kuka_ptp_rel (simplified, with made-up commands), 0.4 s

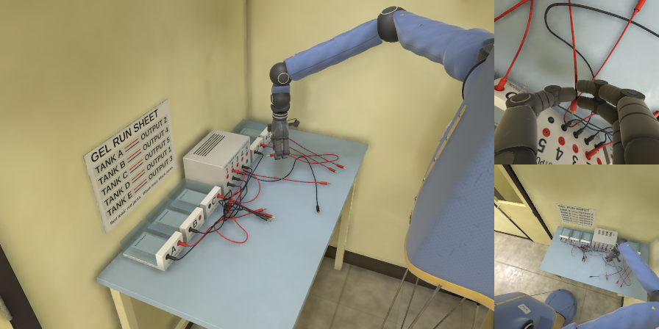R joints 88 54 -112 91 -66 -2 -6, 770 -463 97, 1 0 -100, -68 73 -1, 0, tips 0 -12 158, 15 8 159, -15 11 160. Torso joints 902. Base. Camera 136 843 1016, 43 -71 -55, -86 -51 -2

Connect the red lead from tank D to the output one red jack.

PTP_REL {A1 -0.91, A2 -6.10, A3 4.06, A4 3.63, A5 -4.01, A6 -4.94, A7 25.98}
SET_thumb({thumb_x 0.0, thumb_y 1.9, thumb_z -1.4})
SET_middle({middle_x 0.0, middle_y -2.2, middle_z -1.3})
SET_torso({t1 4.0})
